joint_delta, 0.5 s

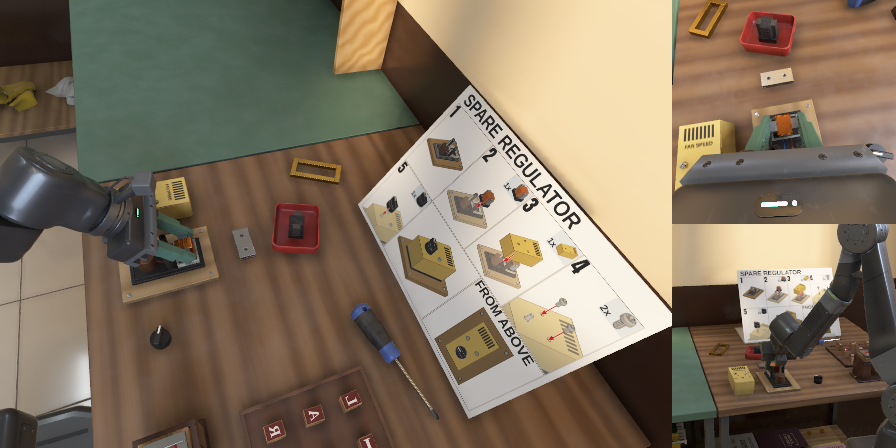R joints 44 29 118 -79 28 -61, 318 -407 786, -2 -62 -79, -100 3 0, 38. Torso joints 274. Camera -70 -470 1363, 52 -27 -81, -30 -95 12

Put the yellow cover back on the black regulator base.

R500501500503498497512
